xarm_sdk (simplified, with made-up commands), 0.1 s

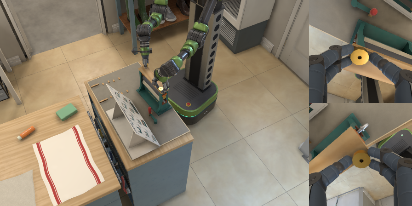R 631 121 1110, 0 0 -100, -66 -75 0, 25, tips 0 -22 144, 12 20 146, -12 20 146. L 704 341 1109, 1 0 -100, 14 -99 0, 25, tips 0 22 144, 12 -19 145, -12 -20 146. Base. Camera 1569 1249 2571, -41 -46 -79, -73 68 -2
right.set_servo_cartesian([630.6, 121.3, 1109.7, 179.9, -0.1, -41.0])
right.set_gripper_position(166)
right.move_thumb(0.0, -21.7, 144.2)
right.move_index(11.5, 20.4, 145.7)
right.move_middle(-11.5, 19.7, 146.0)
left.set_servo_cartesian([704.3, 340.8, 1109.3, 179.9, -0.3, 8.3])
left.set_gripper_position(169)
left.move_thumb(0.0, 22.5, 144.1)
left.move_index(11.5, -19.1, 145.4)
left.move_middle(-11.5, -20.2, 146.2)
base.move(0.0, 0.0, 0.0)

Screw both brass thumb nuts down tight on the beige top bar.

right.set_servo_cartesian([630.2, 121.3, 1109.5, 179.8, -0.1, -35.0])
right.set_gripper_position(161)
right.move_thumb(0.0, -21.4, 144.2)
right.move_index(11.5, 20.3, 145.3)
right.move_middle(-11.5, 18.3, 145.8)
left.set_servo_cartesian([704.8, 340.3, 1109.9, 179.9, -0.2, 14.8])
left.set_gripper_position(163)
left.move_thumb(0.0, 21.7, 144.0)
left.move_index(11.5, -17.5, 145.5)
left.move_middle(-11.5, -19.3, 145.9)
